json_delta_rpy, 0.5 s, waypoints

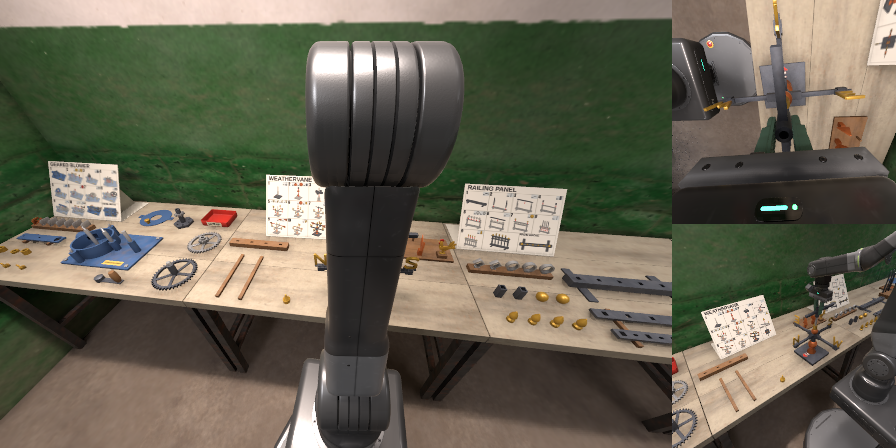R 439 -23 305, 0 0 -100, 100 7 0, 21. Base. Head 7 38. Camera -83 11 736, 79 10 -61, 12 -99 0

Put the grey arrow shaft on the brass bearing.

{"arm": {"position": {"x": -0.3, "y": -0.1, "z": -16.2}, "rotation": {"roll": -0.1, "pitch": 0.2, "yaw": 0.0}, "grip": 0.00}, "head": {"pan": -0.1, "tilt": 0.0}}
